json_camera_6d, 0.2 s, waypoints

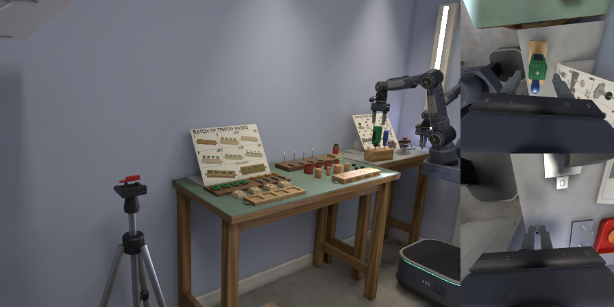R 1399 -60 2510, -2 97 24, -55 -21 81, 12. L 954 -202 2218, -2 97 23, -41 -21 89, 67. Base. Camera 548, 2 -97 -23
{"right": {"position": [1.399, -0.060, 2.510], "rotation": [-0.838, 0.112, -0.535, -0.546, -0.208, 0.812], "gripper": 0.012}, "left": {"position": [0.954, -0.202, 2.218], "rotation": [-0.914, 0.077, -0.399, -0.406, -0.213, 0.889], "gripper": 0.067}, "base": [0.000, 0.000, 0.000]}

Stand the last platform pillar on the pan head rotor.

{"right": {"position": [1.341, -0.121, 2.491], "rotation": [-0.832, 0.115, -0.543, -0.555, -0.200, 0.807], "gripper": 0.000}, "left": {"position": [0.953, -0.202, 2.218], "rotation": [-0.910, 0.074, -0.409, -0.415, -0.213, 0.885], "gripper": 0.067}, "base": [0.000, -0.001, 0.000]}
